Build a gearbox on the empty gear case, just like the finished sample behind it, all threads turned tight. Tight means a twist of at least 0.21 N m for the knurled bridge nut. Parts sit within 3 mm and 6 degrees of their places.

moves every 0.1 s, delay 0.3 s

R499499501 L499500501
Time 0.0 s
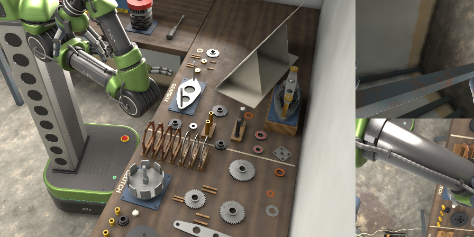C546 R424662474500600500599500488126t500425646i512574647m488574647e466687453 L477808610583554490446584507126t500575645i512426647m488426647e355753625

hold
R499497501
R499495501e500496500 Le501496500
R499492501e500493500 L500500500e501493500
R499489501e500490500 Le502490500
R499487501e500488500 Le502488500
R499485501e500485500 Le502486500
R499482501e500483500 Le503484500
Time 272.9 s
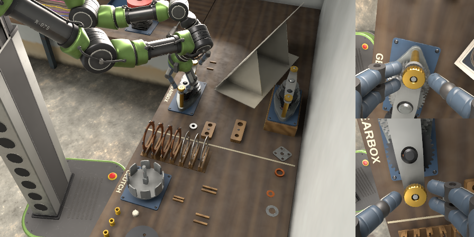C546 R499728509502600500592498462030t500476646i512523647m488524647e436656469 L513728549497600500598503479030t500524645i512477647m488476647e411676554

R499499499500502499500t500502499i500499499m500498499 Lt500499500i500501500m500501500
R499500499500502500500t500507498i500496499m500495498 L499500499500502500500t500495498i500505498m500503498
R499500499500502500500t500513496i500493497m500492497 L499500499500502500500t500492497i500508497m500506498
R499499499500502500500t500516494i500490496m500490496 Lt500492497m500507498
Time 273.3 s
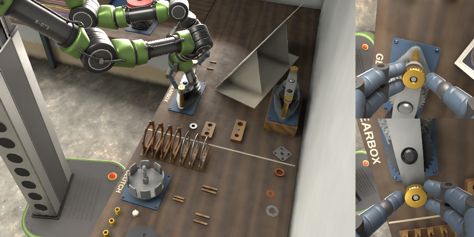C546 R499728510502600499592498460022t500479646i512518647m488518648e436656469 L514728549497600500597503477022t500520646i512481647m488482647e411676554

R499499499500511500500 L499499499500511500500t500492497i500508497m500507498
R499499500500528500500t500514495 L499498499500528500500
R499498500500543500500i500491497 L499498498500543500500
R499498500500551500500 L499498498500551499500
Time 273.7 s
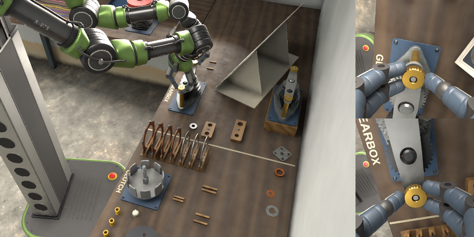C546 R499728510502600499591498458019t500481645i512518646m488517647e436656468 L514728549497600500597503476020t500519645i512482646m488482646e411676554

R499498500500554500500 L499498498500554499500
R499498501501555499500 L499498498499555499500
R500498501501555499500 L499498498499555500500
R500498501501555499500 L499498498499555500500
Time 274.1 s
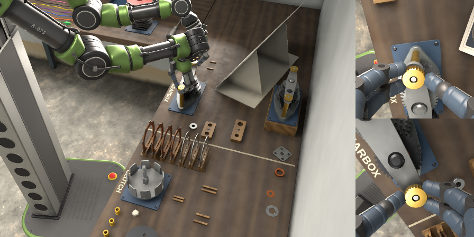C546 R499728510502600498567497426019t500481645i512517646m488517647e430661465 L513728549497600501580503440020t500519645i512482646m488483646e414675555

R500499500501554500500 L499498499499555499500i500508498
R500499499501554500500 L499498499499555499500t500491497i500509497m500507497
R500499499501545499500 L499498499499546500500t500490497i500510497m500509497
R499499500501528499500 L499499499500529500500t500488496i500511497
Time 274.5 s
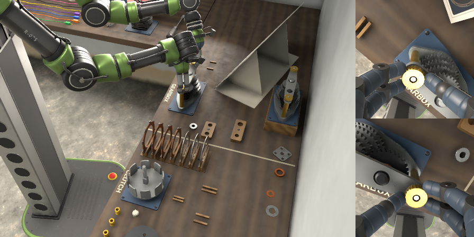C546 R499728510500600497501497400019t500482645i512518646m488518647e419668460 L513728549499600503520503402020t500519645i512482646m488483646e425672557

hold
R499499499500504500500
Rt500512495i500489496m500488496 Lt500489496i500511496m500510497
hold
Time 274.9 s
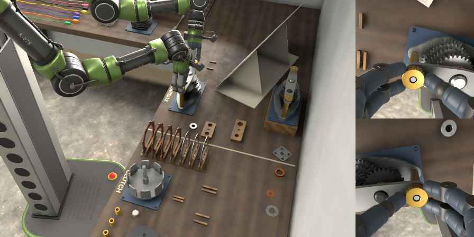C546 R500728510499600498456498410019t500482645i512519646m488518647e413671459 L513728549500600502473502404019t500519645i512482647m488483646e431669557

Rt500509497i500492497m500491497 Lt500492497i500509497m500508497
R499498499t500503499i500497499m500497499 L499498499500499500500t500497499i500503499m500502499
R499498499500495500500t500499500i500501500m500501500 L499498499500495500500t500501500i500499500m500499500
R498497500500476500500t500498500i500502500m500502500 L500497498501476500500t500502500i500498500m500498500
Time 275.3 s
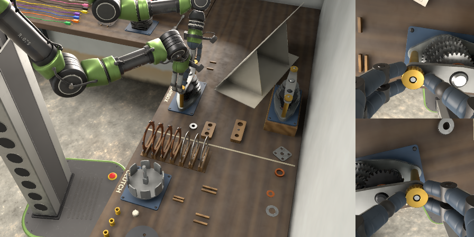C546 R500728510499600498455497411019t500482645i512518646m488518647e413671459 L513728549500600502471502404019t500518645i512482647m488483646e431669557

R498497500500455500500t500497500i500503500m500503500 L500497498501454500500t500503500i500497500m500497500
R497497500500439500500t500497500i500504500m500504500 L500497499501438500500t500503500i500497500m500497500
R497497499501432500500t500497500i500502500 L500498499500432500500t500502500i500497500
R497498499501430500500 L500498499500431500500m500498500
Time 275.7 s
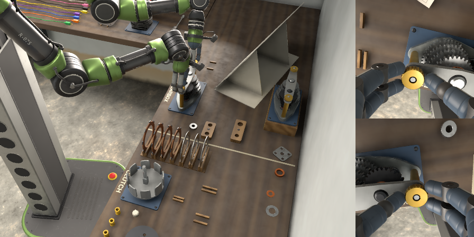C546 R499728510499600497476497403024t500479645i512521647m488520647e416669460 L513728548500600503493503400024t500521645i512480647m488479647e428671557

R498499498501430500500t500498500 L500499500500430499500t500501500
R499500498501430501500 L499500500500430499500
R500501498500434501500 L499501500500434498500t500501501
R499500499500453501500 L499501500500453498500
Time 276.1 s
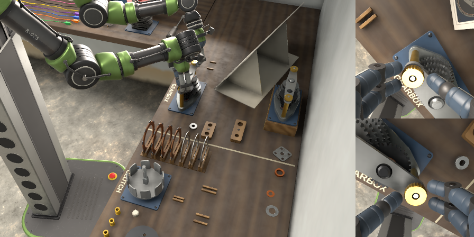C546 R499728510502600497543496410029t500477645i512523647m488523647e424665462 L514728549497600502559504419028t500523645i512477647m488477647e420674556

R498500499500475501500 Lt500501500
R498499499 L499500499500491499500
hold
hold
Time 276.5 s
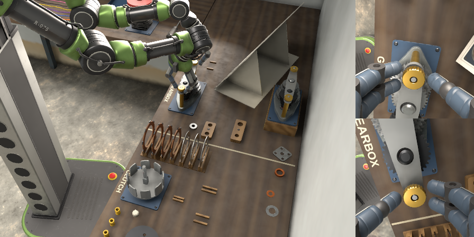C546 R499728510503600499591497459030t500476645i512523647m488524647e435657468 L514728549497600500597503477030t500524646i512477647m488477647e411676554

hold
Rt500505500i500495500m500494500 Lt500496500i500505500m500505500
R499499500500501500500 L499499499500501500500
Rt500505500i500495500m500494500 L499499499500502500500t500496500i500505500m500505500
R499499500500502500500t500501500i500495500m500494500 Lt500496500i500506500m500505500
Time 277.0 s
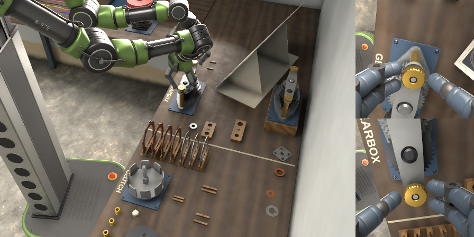C546 R499728509502600499592498461030t500476645i512523647m488523647e436656469 L514728549497600500598503479030t500524645i512477647m488477647e411676554

Rt500499500i500499500m500497500 L499499499500502500500t500498500i500501500m500505500
R499500499500502499500t500505498i500496498m500496498 L499499499500502500500t500498499i500503499m500502499
Rt500511496i500493497m500493497 L499499499500502500500t500493497i500507497m500505497
R498500499500505500500t500515495i500491497m500490496 L499499499500505500500t500488495i500511496m500509496
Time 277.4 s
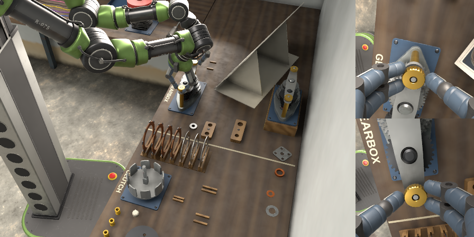C546 R499728510502600499592498460022t500479646i512519647m488518647e436656469 L513728549497600500597503477022t500520646i512481647m488482647e411676554

R498499500500519500500i500491497 L499498499500519500500
R498498500501536500500 L499498498500535500500m500509497
R499498500501548500500t500512496 L499498498500548500500t500489496
R499498501501553500500 L499498498499553499500
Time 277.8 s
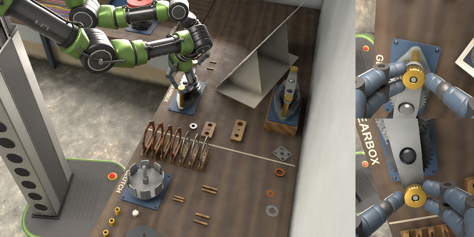C546 R499728510503600499591497458019t500481645i512518646m488517647e435657469 L513728549497600500597503475020t500519645i512482647m488483646e411676554

R499498501500554500500 L499498498499555499500
R499498501500555500500 L499498498499555499500
R500498501501555500500 L499498498499555500500
R500499501501555499500 L499498498499555500500
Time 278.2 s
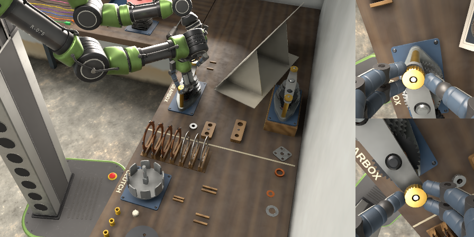C546 R499728510501600497555497416019t500481645i512518646m488517647e427664463 L513729549497600502569503428019t500519644i512482647m488483646e417674556

R500499500501555499500 L498498499499555500500
R500499500501552499500 L498498499499552500500
R500499500501537499500 L499498499500537500500
L499498499500520500500
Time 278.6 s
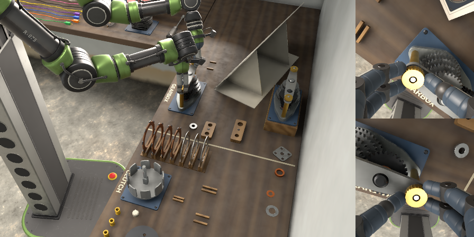C546 R499728510499600497494497400019t500482645i512518646m488518647e418669460 L513729549499600502512503401019t500518644i512482647m488483646e426671557

hold
Rt500510496i500489497m500488496
hold
hold
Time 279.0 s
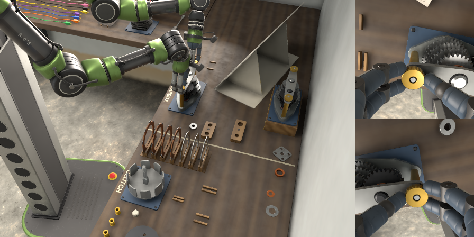C546 R499728510499600498456498410019t500482645i512519646m488518647e413671459 L513729549500600502473502404019t500518644i512482647m488483646e431669557

R499498499500499500500t500505498i500494498m500494498 Lt500495498i500506498m500505498
R499498499500495500500t500500501i500500499m500499500 L500498498500495500500t500501500i500501500m500501500
R498497500500476500500t500499500i500502500m500502500 L500497498501476500500t500502500i500499500m500499500
R498497500499454500500t500498500i500503500m500503500 L501496498501454500500t500503500i500497500m500498500
R498497499500439500500t500496500i500503500m500504500 L500496499501438500500t500503500i500497500m500498500
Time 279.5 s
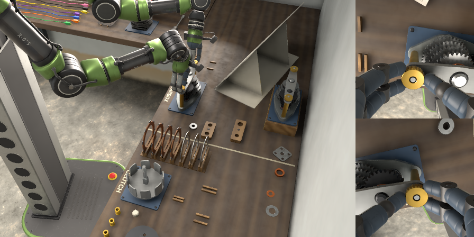C546 R499728510499600498455498411020t500482645i512519647m488518647e413671459 L513728549500600502472502404020t500519644i512481647m488482646e431669557

R498497499500432500500t500497500 L500497499500432500500t500502500
R497498498501430501500m500503500 L500498499500430499500t500501500m500499499
R498499498501430501500t500498500 L500499500500430499500i500498499m500498499
R499500498501430501500 L499501501500430499500i500498500
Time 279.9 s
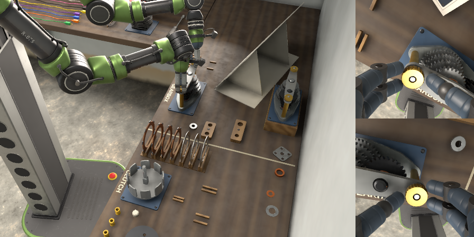C546 R499728510501600496504496400027t500478645i512522647m488522647e418668460 L513728549498600503522503403026t500522644i512478647m488479647e426672557

R499501498500434501500 L499502501500434499500t500501501
R499501499500453501500m500500499 L499501500500453499500m500499501
R498500499500475501500 Lt500501501
L499499498500491499500t500501500
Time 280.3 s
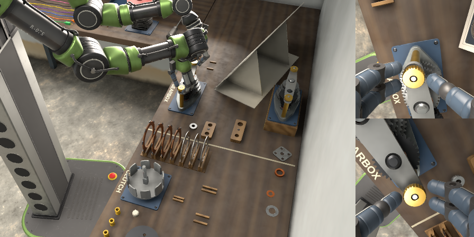C546 R499728509503600498581497442030t500476645i512523647m488524647e433659467 L513728549496600501591504458029t500523645i512476647m488477646e413675554

hold
hold
R499499500
Rt500505500i500495500m500496500 Lt500496501i500506500m500506500
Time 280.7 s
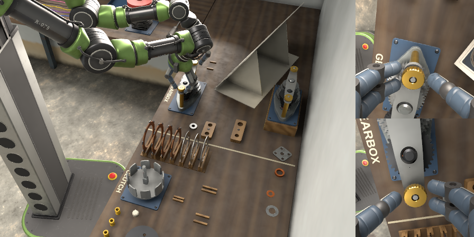C546 R499728509502600499592497461030t500476645i512523647m488524646e436656469 L514728549497600500598503479031t500524645i512476647m488477647e411676554

L499500500500501500500
R499499499500501500500t500505500i500495500m500496500 L498500500500502500500t500495500i500506500m500506500
R499499499500502500500t500499500i500495500m500496500 Lt500494500i500506500m500506500
Rt500499500i500499500m500496501 L499499500500502500500t500498499i500502499m500502499
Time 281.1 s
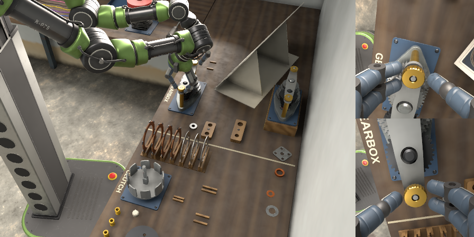C546 R499728510502600499592497461027t500478645i512521647m488522646e436656469 L514728549497600500598503479027t500523646i512479647m488479647e411676554

R499499499500502500500m500496501 Lt500493497i500505498m500504498
Rm500495500 L499499500500502500500t500488495i500508497m500508497
R498499499500502500500t500503499i500496499m500498499 Lt500486494i500510496m500511496
R498499500500511499500t500508498i500493498m500495498 L499498499500511500500t500487495i500510496
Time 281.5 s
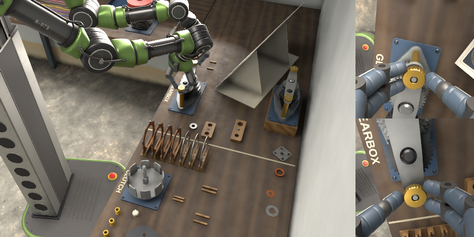C546 R499728510502600499591497459023t500478646i512519647m488518647e436656469 L513728549497600500597503477021t500520646i512482647m488482647e411676554

R498499500500528499500t500512496i500490497m500492497 L499498498500528500500
R498499501501543500500t500509497i500493498m500493498 L499498498500543500500
R498499501501551500500m500493497 L499498498500551499500
R498499501501554500500 L499498498500554499500
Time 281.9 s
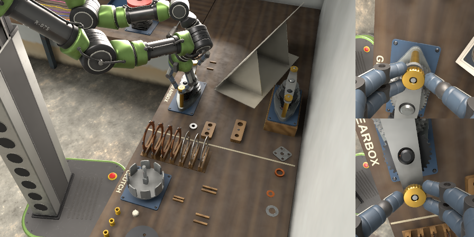C546 R499728510503600498586497448020t500480645i512517647m488517647e434658468 L514729549497600500594503465019t500519645i512482646m488483646e412676554

R499499501501554500500 L499498499499555499500
R499498501501555500500i500493497 L499498499499555499500
R499498501501555500500t500508497i500492497m500492497 L499498499499555499500
R500499501500555500500t500510497i500491497m500491497 L499498499499555500500
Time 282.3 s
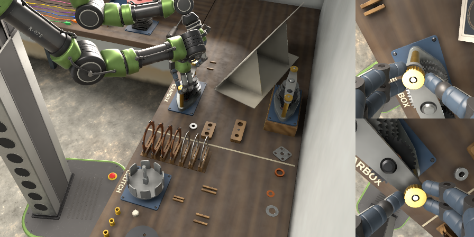C546 R499728510501600497548497412019t500480645i512517647m488517647e428663464 L513729549497600502563503423019t500519645i512482646m488483646e416675555

R500499501500554499500t500511496i500490496m500490496 L499498499499555500500
R500499501501545499500i500489496m500489496 L499498499499545500500
R499499501501528499500 L499498499500528500500
R499498500 L499498499500513500500
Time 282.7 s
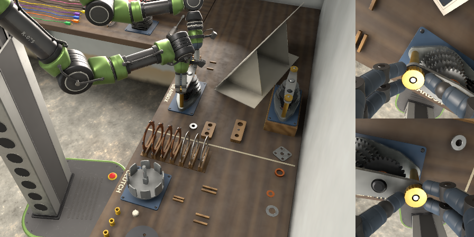C546 R499728510499600497486497401019t500481645i512518647m488517647e419668460 L513729549499600503504503400019t500519645i512482646m488483646e425672557

hold
hold
hold
Rt500508497i500491497m500492497 Lt500491497i500508497m500508497
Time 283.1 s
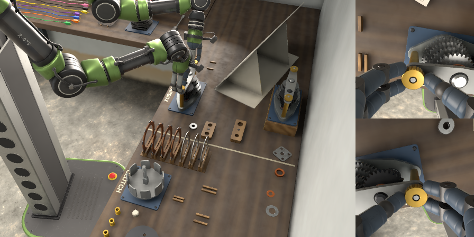C546 R499728510499600498455498411019t500481645i512518647m488517646e413671459 L513729549500600502472502404019t500518645i512482646m488483646e431669557

R499498500500495500500t500503499i500497499m500497499 L500497499500495500500t500497499i500503499m500503499
R499497500499476500500t500499500i500501500m500501500 L500496499501476500500t500501500i500499500m500499500
R498496501499454500500t500498500i500502500m500502500 L500496499501454500500t500502500i500498500m500498500
R498496500500438500500t500497500i500503500m500503500 L500496499501439500500t500503500i500496500m500497500
R498497499501431500500t500497500m500503500 L500497499500432500500t500503500i500496500
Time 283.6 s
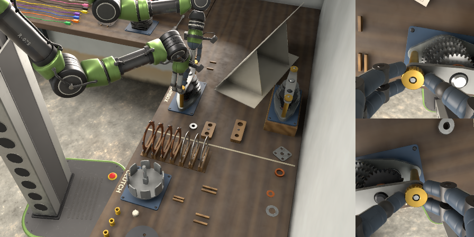C546 R499728510499600498461497408021t500480645i512519647m488518647e414670459 L513728549500600502479502402021t500520645i512481647m488481647e431670557

R498498498501430500500t500499500 L500498499500431499500m500498500
R498499498501429500500t500499500i500502500m500503500 L500500500500430499500m500498500
R498500498500430501500 L499501500500430499500t500501500
R499501499500434501500t500498501 L498502500500434499500t500501500
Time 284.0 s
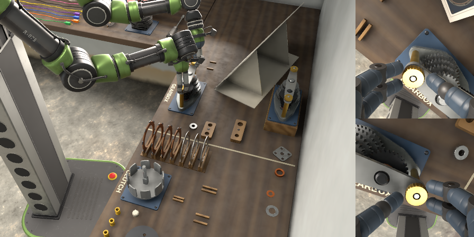C546 R499728510502600497534496406027t500477645i512522647m488521647e424665462 L514727549497600503551504414028t500523645i512477647m488478647e420674556

R499501499500453501500 L499501500500453498500
L499500499500475498500t500501500
R498499499500491501500
hold
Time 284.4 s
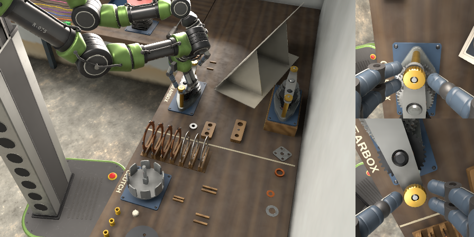C546 R499728510503600499589497454030t500476645i512524647m488523647e435657468 L513728549496600500596504471030t500524645i512477647m488477647e412676554

L499499499
hold
hold
hold
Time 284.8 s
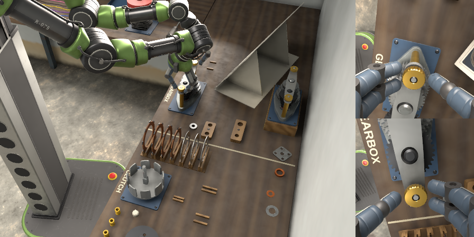C546 R499728510502600499592498461031t500476646i512524647m488523647e436656469 L514728549497600500598503479030t500525645i512477647m488477647e411676554

L498500500
hold
hold
L499499499
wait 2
Rt500506500i500494500m500495500 Lt500495500i500505500m500506500
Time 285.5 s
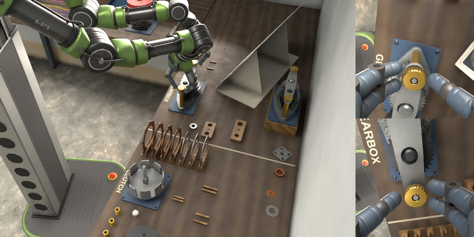C546 R499728510502600499592497461031t500476646i512524647m488523647e436656469 L513729549497600500598503479030t500525645i512477647m488477647e411676554

R499500499500501500500 L499499499500501500500
Rt500506500i500494500m500495500 Li500505500m500506500
R499499499500502500500t500501500i500494500m500494500 L499499499500502500500i500505500m500506500
R499499499i500499500m500494500 L500499499500502500500t500501500i500505500m500501500
R499499499500502500500t500504498i500497498m500498499 L500499499500502500500t500497499i500502499m500503499
Rt500510496i500493497m500496497 L500500499500502500500t500492497i500505498m500506497
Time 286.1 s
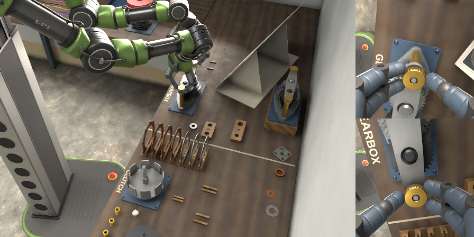C546 R499728510502600499592498460022t500480646i512519648m488519647e436656469 L513729549497600500597503478022t500521646i512482647m488482647e411676554

R498500499500505500500t500512496i500491497m500494497 L500500499500505500500t500487496i500508497m500511496
R499499500500519499500 L500499499500519500500t500487495i500510496m500512495
R499498500500536499500m500493498 L500498498500535500500t500489496m500512496
R499498500501548500500 L499498498500548500500
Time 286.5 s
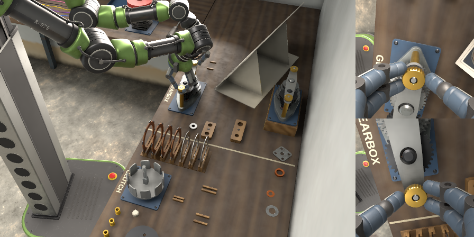C546 R499728510502600499591498458020t500481645i512518647m488518646e436656469 L514729549497600500597503475020t500520645i512482647m488482647e411676554

R499498500501553500500 L499498498499553499500
R499499500501554500500 L499498498499555499500
R499499501500555500500 L499498498499555499500
R499498501501555500500 L499498498499555499500
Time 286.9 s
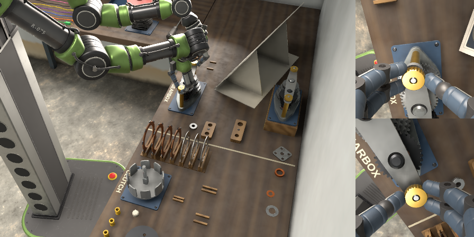C546 R499728510502600498561497421019t500481645i512518647m488518646e429662464 L513729549497600502575504434019t500519645i512483646m488483647e415675555

R500498501501555500500 L499498498499555499500
R500499500501555499500 L499499498499555500500
R500499500500552499500t500511496i500489496m500491497 L499499498500552500500
R499499500501537499500t500512496i500488496m500489497 L499498499500537500500
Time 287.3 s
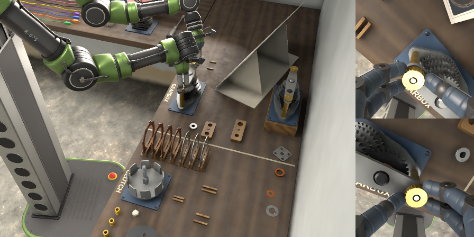C546 R499728510500600497502497400019t500482645i512518647m488518647e420668461 L513729549499600502520503402019t500519645i512483646m488483647e424672557

L499498499500520500500
Rm500489496
hold
hold
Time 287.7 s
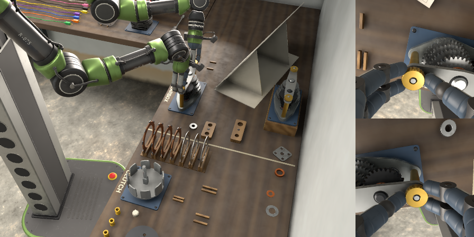C546 R500728510499600498456498410019t500482645i512518647m488518647e413671459 L513729549500600502473502404019t500519645i512483646m488483647e431669557

hold
R499499499500499500500t500506498i500494498m500495498 L499498498500499500500t500495498i500505498m500506498
R499498499500495500500t500501500i500499500m500500501 L499498498500495500500t500501500i500501500m500501500
R498497500499476500500t500498500i500501500m500501500 L500497498501476500500t500502500i500499500m500499500
R498496500499455500500t500497500i500502500m500502500 L500496498501454500500t500503500i500498500m500498500
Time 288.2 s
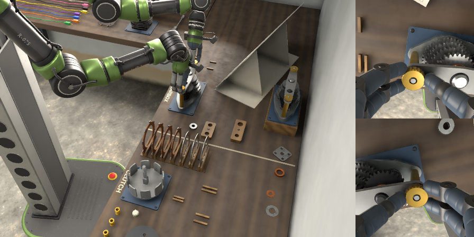C546 R499728510499600498454498411019t500482645i512518647m488518647e413671459 L513729549500600502472502404019t500519645i512482646m488482647e432669557

R497496499500439500500t500496499i500503499m500503499 L500496499501438500500t500503500i500496500m500497500
R497497499501432501500t500496500i500504500m500505500 L500497499500432500500m500498499
R497498499501430501500i500503500m500503500 L500498500500430500500t500501500
R498499499501430501500 L500499500500430499500m500498499
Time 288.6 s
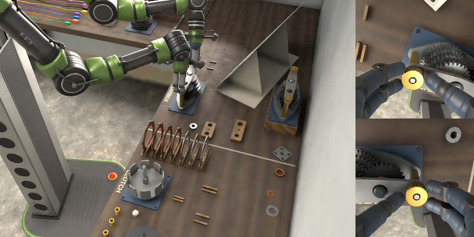C546 R499728510500600496484496401024t500479645i512521647m488520647e416670460 L514728548499600503502503400024t500521645i512480647m488479648e428671557

R499501498501430501500t500499500i500500499 L499501501501430499500t500501501i500499500
R499502498500434501500 L499502500501434499500m500499500
R499501498500452501500 L499502500500453498500
Lt500501500
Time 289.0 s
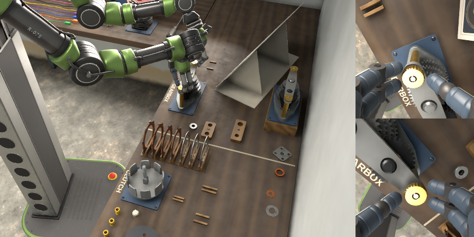C546 R499728510503600498568497427030t500476645i512524647m488523647e430661465 L514728549496600501581504441029t500523645i512477647m488477646e415675555

hold
hold
hold
L499499499
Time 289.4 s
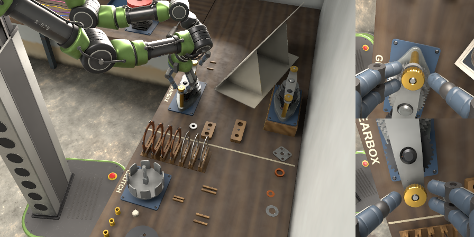C546 R499728509502600499592497461031t500476645i512523646m488523647e436656469 L514729549497600500597503478030t500524646i512477647m488476647e412676554

Rt500505500i500496500m500494500 Lt500495500i500505500m500505500
hold
R499499500500501500500t500505500i500496500 L498499499500501500500t500495500i500505500m500505500
R499499500500502500500t500499500i500496500m500494499 Lt500495500i500506500m500505500
Rt500499500i500496500m500497500 L499499499500502500500t500499500i500501500m500505500
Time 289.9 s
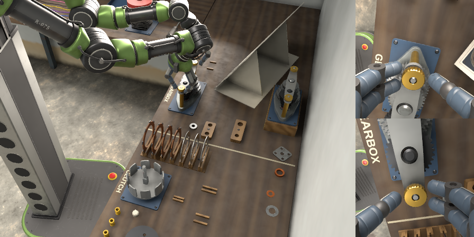C546 R499728510502600499592497461029t500476645i512523646m488522647e436656469 L514729549497600500598503478029t500524645i512478647m488477647e411676554

R499500499501502500500i500495500m500499500 L499499499t500497499i500502499m500502499
R498500499501502500500t500506498i500498499m500496498 L499499499500502500500t500492497i500506498m500505498
R498500499500502500500t500510497i500495498m500492497 L499499499500502500500t500487495i500510496m500508496
R498499500500511499500t500511496i500494497m500492497 L499499499500511500500t500487495i500511496m500510497
